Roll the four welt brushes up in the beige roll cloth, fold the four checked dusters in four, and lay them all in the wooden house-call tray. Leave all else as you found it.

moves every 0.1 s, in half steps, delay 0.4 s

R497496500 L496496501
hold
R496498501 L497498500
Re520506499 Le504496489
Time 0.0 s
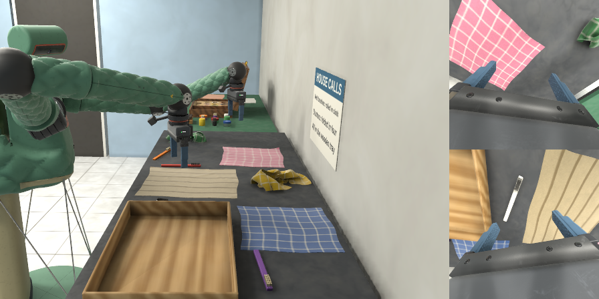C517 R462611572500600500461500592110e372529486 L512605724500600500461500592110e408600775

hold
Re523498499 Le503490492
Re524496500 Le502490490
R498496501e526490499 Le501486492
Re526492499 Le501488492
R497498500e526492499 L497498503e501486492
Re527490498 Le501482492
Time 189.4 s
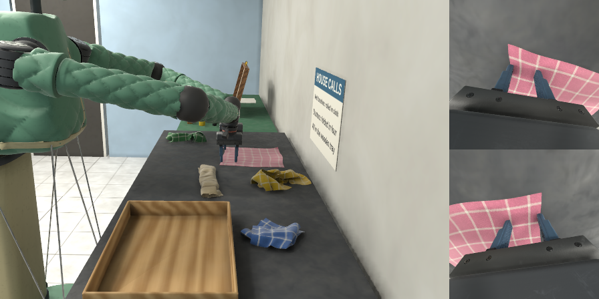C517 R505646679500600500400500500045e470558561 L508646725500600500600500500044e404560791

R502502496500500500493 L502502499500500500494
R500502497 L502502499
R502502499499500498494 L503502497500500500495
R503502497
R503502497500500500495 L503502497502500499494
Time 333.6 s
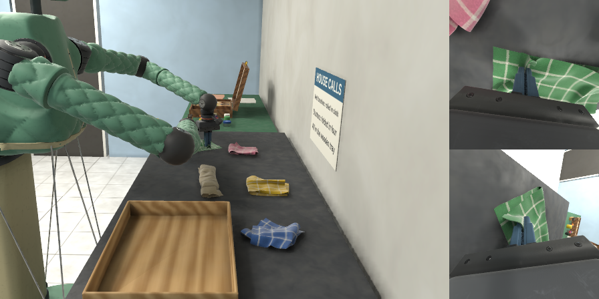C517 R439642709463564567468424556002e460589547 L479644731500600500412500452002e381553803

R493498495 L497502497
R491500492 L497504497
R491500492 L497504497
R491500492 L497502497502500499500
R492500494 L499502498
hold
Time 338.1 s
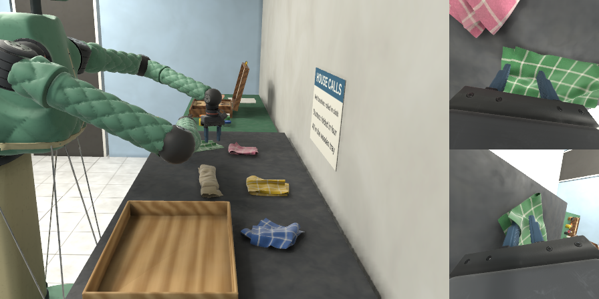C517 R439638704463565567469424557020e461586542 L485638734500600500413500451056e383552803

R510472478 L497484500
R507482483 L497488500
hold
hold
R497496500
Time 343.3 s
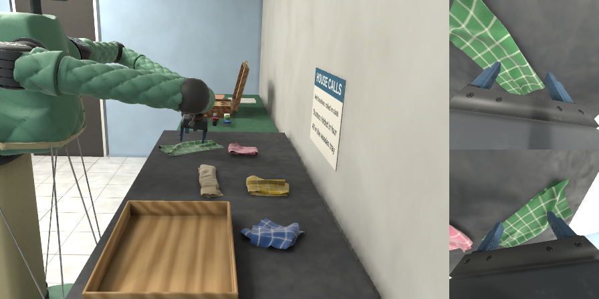C517 R462631706483594531402487486090e470553566 L457631747508598485538511592093e346536812

R503504516499486493500 L491504484502530493500
R502504514499486493500 L491504484502528493500
R502504514499486493505 L493504485500526494503
R502506514499486496500e493506538 L494506487500522494500
R499506514499488496500 L495506485500520494500
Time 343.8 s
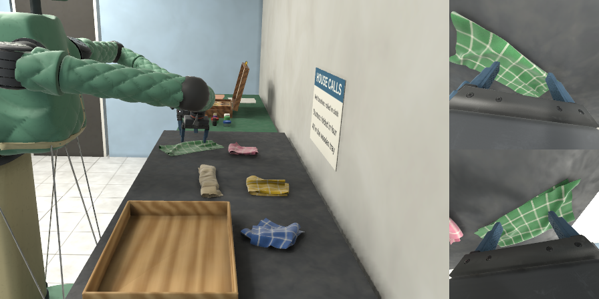C517 R463633711485595527404493471095e470553573 L455633744510598482565508576097e346536812

R499506517498488494500 L497506487500520494500
R496508517498488494500 L498508489500518494500
R496508517499488496500 L498510489499516496500
R495510515499490496500 L497510487500514497500
R495512512499492496500 L496510490500510497500
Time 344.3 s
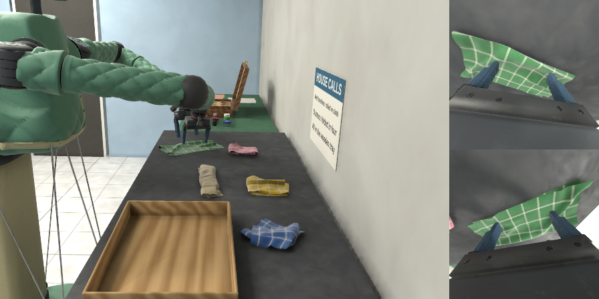C517 R464635716487596524408497460100e469552580 L454635740511597480580503560100e346536812

R497514508500494497500 L496512493500506497500
R498514504 L496516495
R497516500 L497518497
R497516500 L499516498
R497516500 L499514498
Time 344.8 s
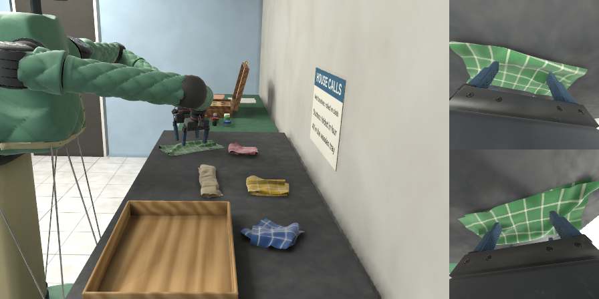C517 R463639720488597521412500452100e467554585 L454638738512597479587501550100e348537812

R497514497e494512518 L499512498
R497512497 L497512497
R499506498 L497508497
R499504498 L497504497
hold
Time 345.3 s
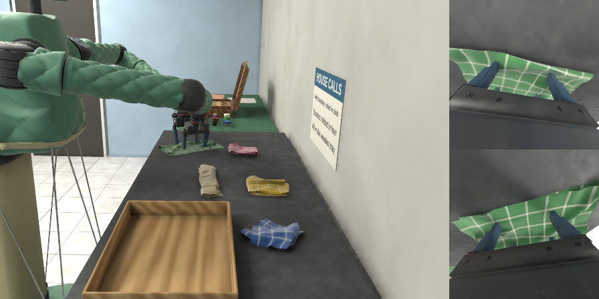C517 R463644721488597522413500451100e467557586 L453644738512597479587500549100e349539811

L499500498500502500500
hold
hold
R500500497499500498490 L499500498500500500490
R502500499499500498490 L502500499500500500490
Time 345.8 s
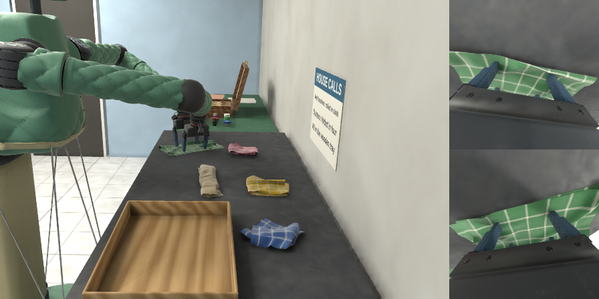C517 R463645720488597522413500451100e467557586 L453645738512597479587500549100e350540811

R503500500500500500490 L502500499500500500490
R502500499500500500490 L502500499500500500490
R502500499500500500490 L501500502500500500490
R502500499500500500490 L501500502500500500490
R502500499500500500490 L501500502500500500490
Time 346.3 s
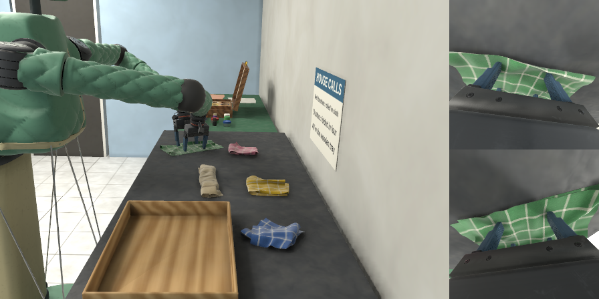C517 R464645721488597521413500451090e466557587 L454645738512597479587500549089e350540811

R502500499500500500490 L503500500500500500490
R502500499500500500490 L503500500500500500490
R503500500500500500490 L500500500500500500490
R503500500500500500490 L500500500500500500490
R502500499500500500490 L501500502500500500490
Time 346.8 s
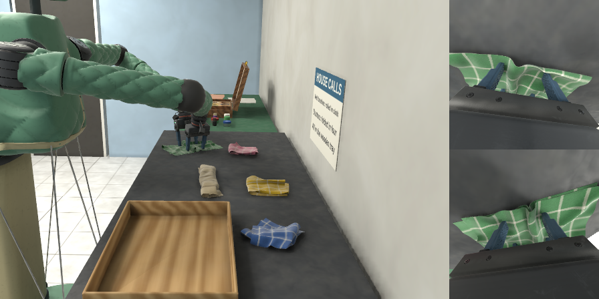C517 R465645721488597521413500451070e466557587 L455645739512597479587500549070e350540811

R502500499500500500490 L501500502500500500490
R502500499500500500490 L501500502500500500490
R502500499500500500491 L503500500501500502490
R503500500500500500490 L502500499501500502490
R503500500500500500492 L500500500500500500490
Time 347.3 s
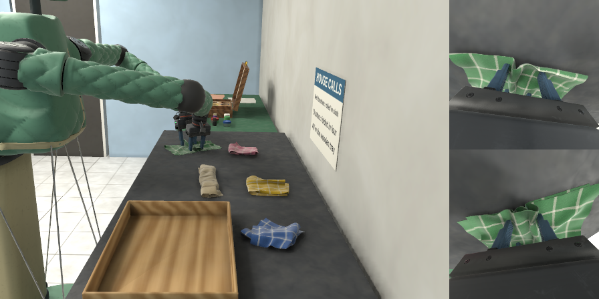C517 R465645722488597521413500451041e466557588 L455645739512597478587500549059e350540811

R502500499500500500490 L500500500500500500490
R499500498500500500491 L500500500500500500490
R502500499500500500490 L500500500500500500490
R502500499499500498493 L501500502500500500490
R502500499500500497495 L501500502500500500490
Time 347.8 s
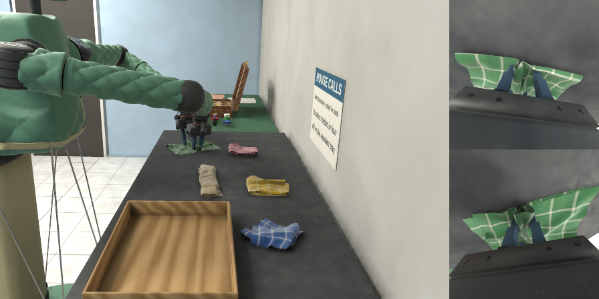C517 R466645722488597521413500451021e466558588 L456645740512597479587500549030e351540811

R500500500 L501500502500500500490
R502500499500500500500 L500500500502500499494
L500500500502500499495
hold
R499500498500500500490
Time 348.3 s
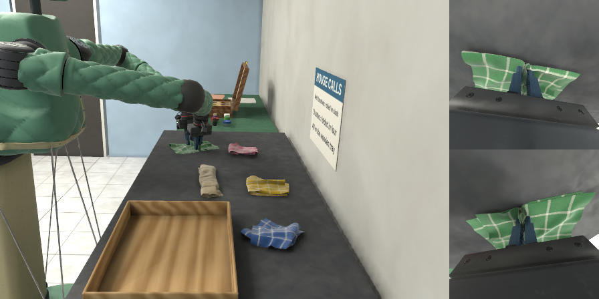C517 R467645723489597521413501451005e466557589 L457645740512597478587500549011e351541811

hold
L497500500501500502490
hold
hold
hold
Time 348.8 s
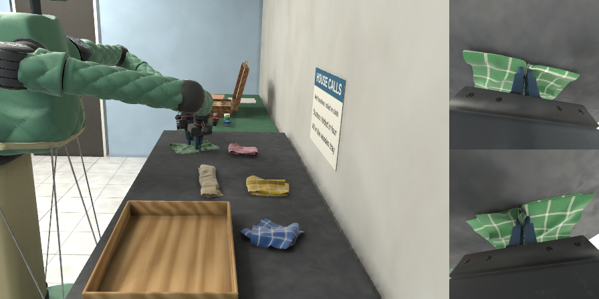C517 R467645723488597521413500451005e466558589 L457645740512597479587500549005e351541811

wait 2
R500488497 L497488500
R500474497 L497474500
R497458497 L499458498
R496450495e502476509 L497450497
R497444497 L497444497
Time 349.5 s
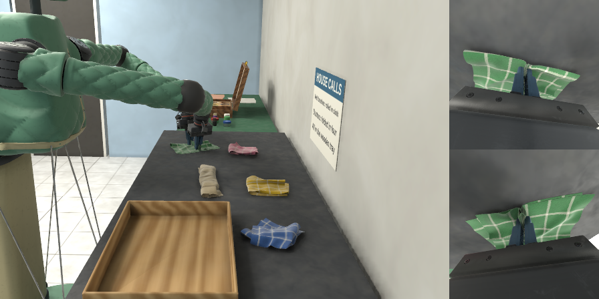C517 R467645723488597521413500451005e466557589 L457645740511597479587500548004e351541811

R499444498 L499444498
R503444500502502496500 L501444502502500496500
R508442503505502493500 L510440505503502492500
R515438508508504488500 L518440511507504486500
R519442510510506481500e502460506 L525442513511506482500
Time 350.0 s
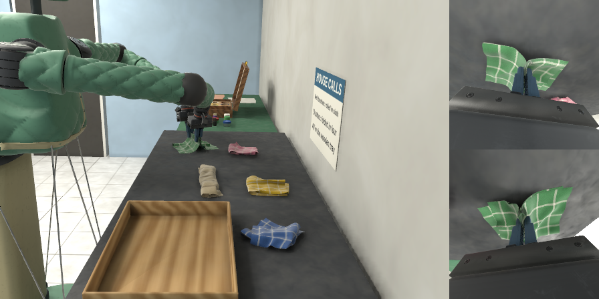C517 R467633723488597521413500451005e467550587 L457633740512597479587500549004e348537812

R522450513512506477500e501462507 L526450515511506480500
R525464513510506478500e499472514 L527464516510506478500
R525480513510506478500 L529480518512506477500
R524492516512506477500 L530492516512506477500
R529492518512508474500 L533494519512508474500
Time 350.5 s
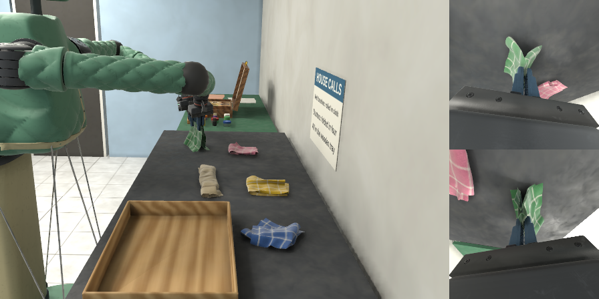C517 R472619725502596528412515455005e469540585 L463619743523596485588486545004e344534812

R529498518510508472500 L534496521510508472500
R533496519512508468500 L537496524512508468500
R533496519512508468500 L538496525512506468500
R533496519512508468500 L539496524512508468500
R534496521512508468500 L538496525511508467500
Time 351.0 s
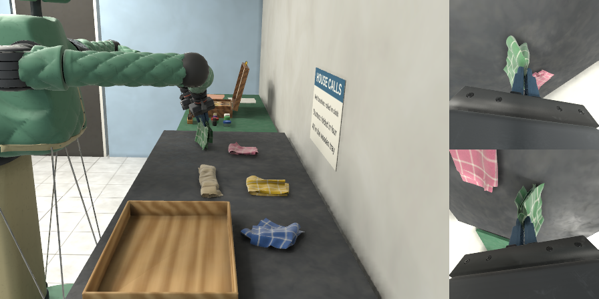C517 R479617730524590536415537463005e469534588 L471617748543590491585463537004e341534812

R533496519512508468500 L537496524511508467500
R530496519512508468500 L535496522512508468500
R529494518511508470500 L531496521512506471500
R526494517510508472500 L530496519510506472500
R522494513509506477500e487516537 L524496516509506477500
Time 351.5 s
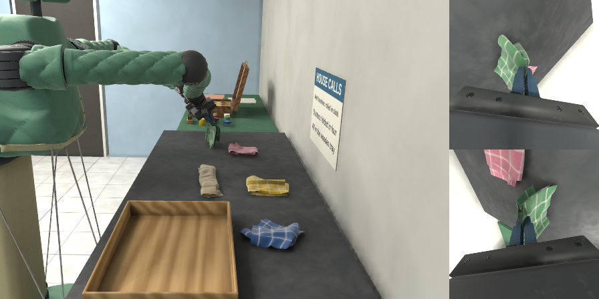C517 R489617736550576542427563473004e467535592 L482617755566575496573437526004e339533812

R519496510507506481500 L522496513506504479500
R514496507507504483500 L515496511504504483500
R507500505505502488500 L509500508504502489500
R506494500502502493500 L505494503505500493500
L500494500503500497500
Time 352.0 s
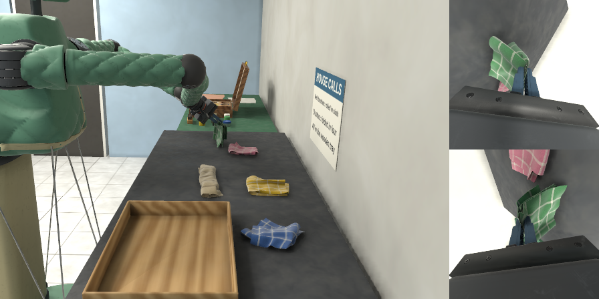C517 R496616741568559544442580483004e465537598 L490616760581559497558421517004e341533812

hold
hold
hold
hold
hold
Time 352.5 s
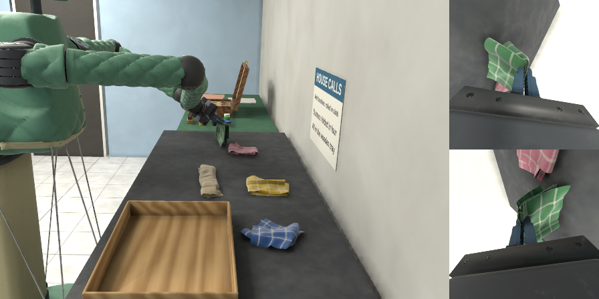C517 R497616742571554544446583485004e465539599 L492616762584555497554417514004e341533812

hold
hold
hold
hold
hold
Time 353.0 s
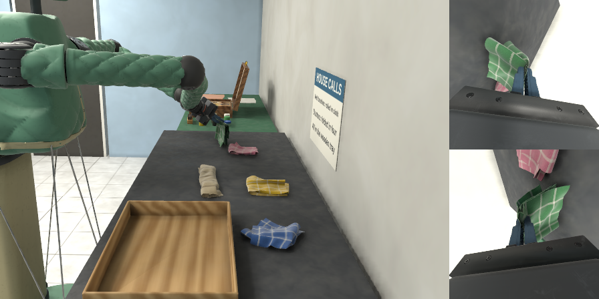C517 R497616742571554544446583485004e465539599 L492616762584555497554417514004e341533812

hold
hold
hold
hold
hold
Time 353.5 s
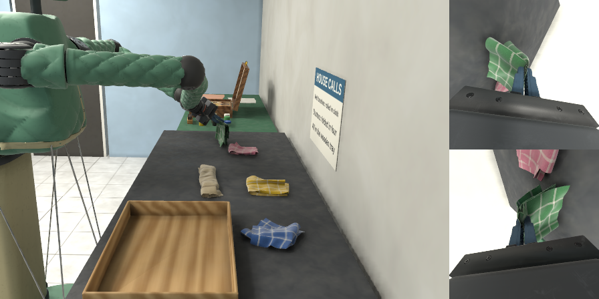C517 R497616742571554544446583485004e465539599 L492616762584555497554417514004e341533812

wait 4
R486508493500500497500 L486506496
R474518491 L474518491500500497500
R461530489 L461530489
R454534487500500497500 L454536487502500496500
R446542483502500496500e493570498 L446542486
R445546482e490586498 L440548483500500497500
R443548480502502496500 L442546482500500497500
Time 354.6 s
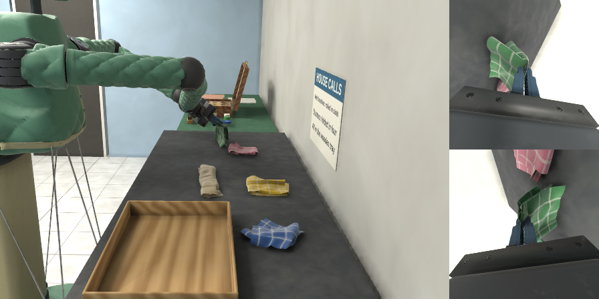C517 R494619741572554545447583485004e465542599 L489619761584554497554417514004e340533812

R442546482 L443544483
R440540483 L442540485
R444532485e487554503 L444532485
R450526485e486566493 L447526485
R453524485e486560496 L451524487
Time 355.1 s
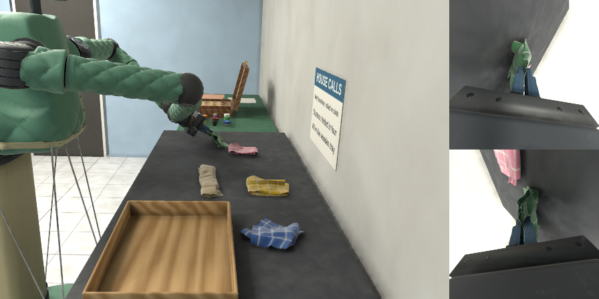C517 R480631737573551545449585486004e463557597 L475631757586552498552415514004e337532812

R463516487 L463514487
R474510491 L472510492
R486504493 L485504495
hold
hold
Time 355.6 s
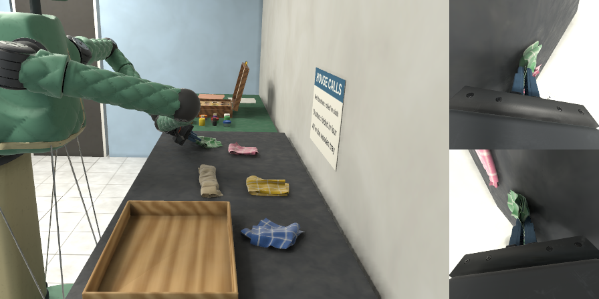C517 R467640734573551545449585486004e461568596 L461640754586552498552415514004e335531812

hold
R495494497500500500515 L496494498502500499514
R493494495500500500510 L493494498502500499510
R493494495 L493492498
R495494497500500500507 L495492497500500500508
R493492498 L495492497
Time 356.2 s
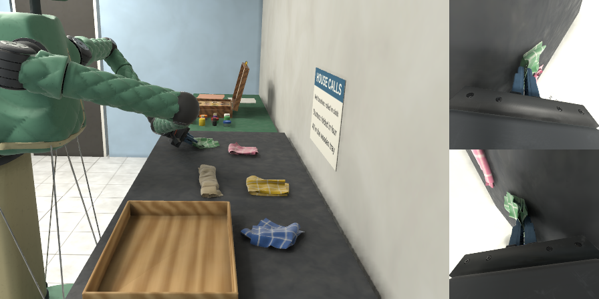C517 R465641733573551545449585486004e461569596 L459641753586552498552415514004e335531812

R492492497 L493492495
R485488495 L483488493
R475482493 L474484491
R468480491 L468480491
R467480489 L468478491
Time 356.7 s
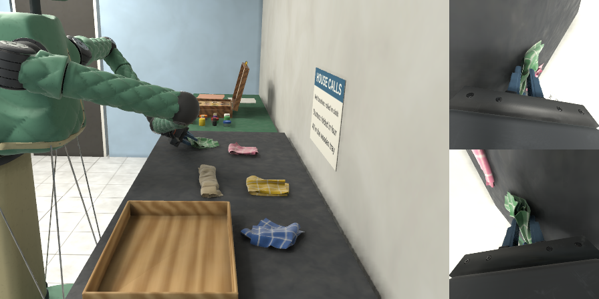C517 R463640733573552545449585486022e461569595 L458640753586552498551415514022e333530812

R470478489e498494510 L470478489
R469476492e499490511 L470478489
R469476492 L470476489
R471478491 L471478491
R481482493 L481482493
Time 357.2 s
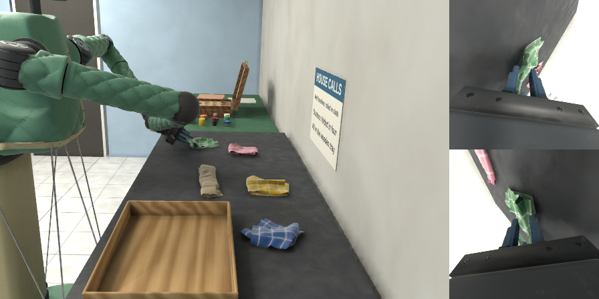C517 R457636731573552545449585486022e461568595 L451636751586552498551415514022e328525812

hold
hold
hold
hold
R502482487497502505505 L502482496499500508504
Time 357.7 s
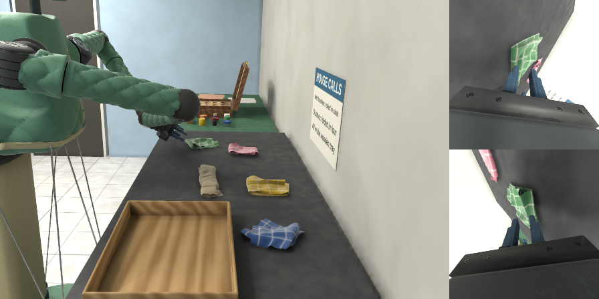C517 R451632729573552545449585486022e462567595 L445632749586552498551415514022e324521811

R507464475494504511504 L506464492499500517500
R514450464492508518500 L509450486497500524500
R514448458489508520506e515472471 L510448484497498527500
R517448456487508522500e516466467 L513446481495500528500
R517448453488508523500e515466466 L513448481497500530500e514478498
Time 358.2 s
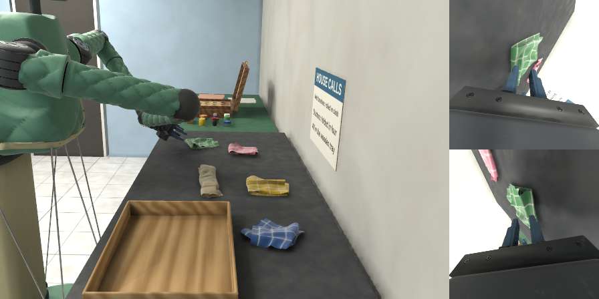C517 R451630728572554543446583485022e463565593 L446630749583555498555418514026e323519811

R519454449488508523503 L514452480497500530504
R520458443487506522500 L514458477497500527500
R523466438487502519500 L516466473497500524500
R523476435489502518500 L516476470498500523500
R524484434490500516504 L515484466499500520503
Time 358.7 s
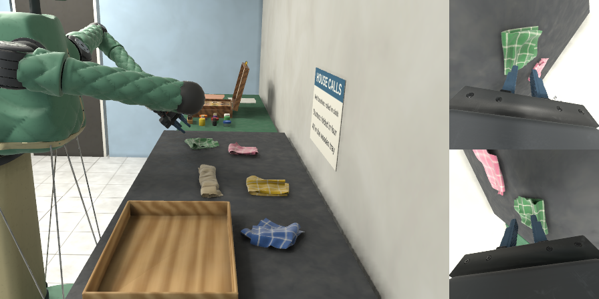C517 R456618717563571532431570482030e468556582 L449618745568574496573434516030e325512810

R525486428490500516500 L515488463499500517500
R527488424492498515500e508482432 L516488460500502516500
R528488417491498514500e505482429 L517488456500502516500
R527488415492498512504e502486426 L517488453502502514504
R529490411492498512500 L518490450501502513500
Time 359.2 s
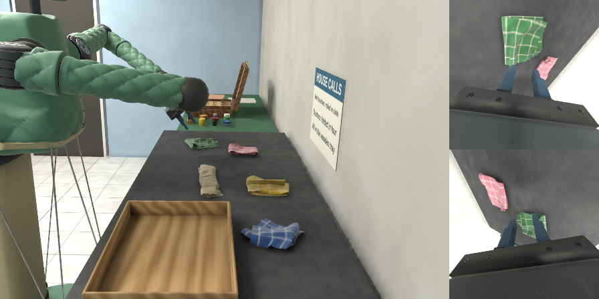C517 R462611701550583524420555477034e471552566 L454611738551586494585450518033e333518811

R529490408492498515500 L518490447501504513500
R531488404492498515500 L521488445501504513500
R531490402492498512503 L521492442501502513503
R531492402494496511500 L518492439499502511500
R531492402494496511500e483488414 L518492439499504511500
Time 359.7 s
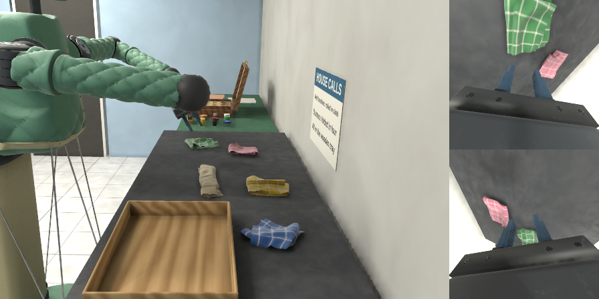C517 R470609679539590518414543472038e471548543 L459609726539592494591462516037e347535812

R531492399494496511500e480484416 L519492436501504510500
R531492399492496509504 L520492435501504510504
R533494397492496509500 L520494435501502510500
R533494397495496510500 L520492435501502510500
R533494397495496510500 L518494432499502508500e584556456
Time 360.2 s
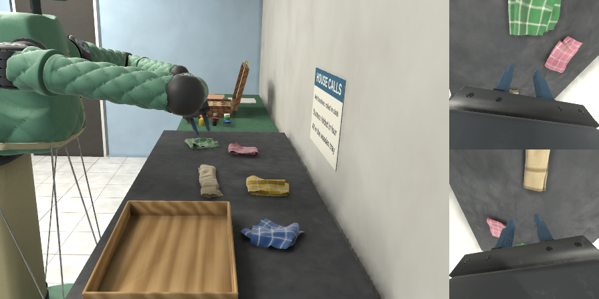C517 R479607654529595513411531467041e467544519 L465607711529595492595472513040e366555807

R531494399494496508504 L519494433499502508504e581546456
R529494403494496505500 L517496435501502507500
R531496404495496507500 L517496435501502507500
R529496406495494507500e467492441 L519496433500502506500
R529498408494494505500e468490445 L519496433500500506500
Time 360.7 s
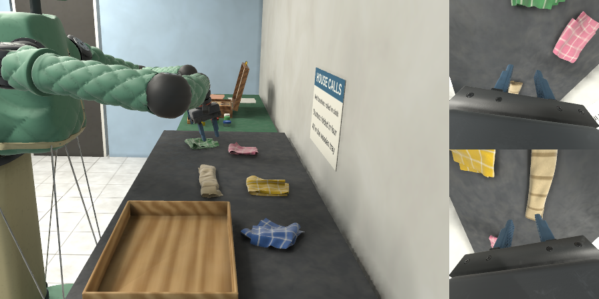C517 R488607628520598509410522462049e458541496 L471606694520598492598481511048e386569797

R529500408495494504500e468496451 L519496433500500506500
R531502404495494504505e464498446 L518498429500500506506
R531504402497494505500e464498449 L518498423500498506500
R534506399497492505500 L520500419500496506500
R536510395497490505500 L522500415500496506497
